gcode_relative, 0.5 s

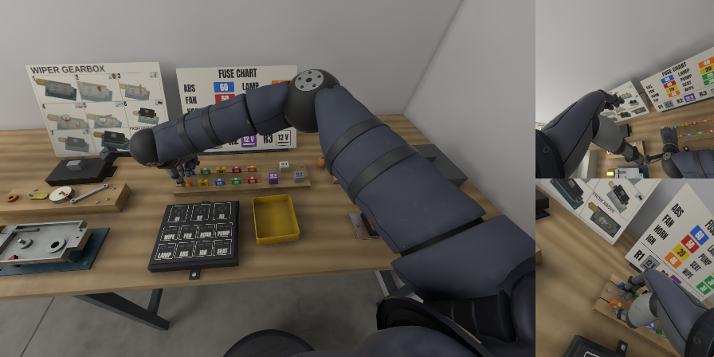R 606 62 59, 0 0 -100, 96 -27 0, 19, tips 15 30 124, 23 64 125, 6 64 125, -10 40 66, -22 39 59. L 587 60 523, 0 0 -100, -100 0 0, 96, tips 15 12 123, 21 -106 124, 4 -106 125, -13 -107 122, -28 -104 102. Base. Head -20 47. Camera 125 -27 508, 64 -23 -73, -34 -94 0

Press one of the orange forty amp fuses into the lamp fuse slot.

T1 G91 G1 X-1.4 Y-0.9 Z-18.3 A0.0 B0.0 C0.0 S0.0
T1 M100 (thumb) -0.4 5.2 0.4
T1 M100 (index) 0.5 -7.3 0.8
T1 M100 (middle) -0.1 -6.8 0.0
